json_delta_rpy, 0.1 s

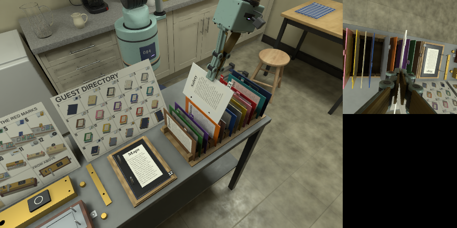R 899 -136 1166, 0 -35 -94, -1 -94 35, 2. Base. Camera 1310 -580 1618, -56 36 -74, 57 82 -4

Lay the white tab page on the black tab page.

{"arm": {"position": {"x": -0.5, "y": -19.8, "z": -2.0}, "rotation": {"roll": -2.1, "pitch": 0.0, "yaw": 0.0}, "grip": 0.00}}
